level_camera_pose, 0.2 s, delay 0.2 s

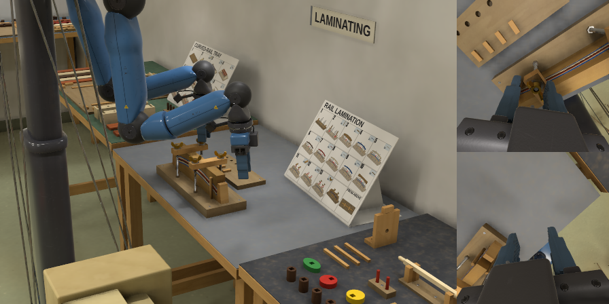R 51 739 1761, 10 100 -2, -15 -1 -99, 44. L -76 773 2149, 1 100 0, -28 1 -96, 36. Base. Camera 935, 0 36 93, 100 -1 0
R513685690510600498485499401044 L481693787501600500472501404036 B500500500

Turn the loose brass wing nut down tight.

R513685690510599498485499401044 L475694795500600500482500402036
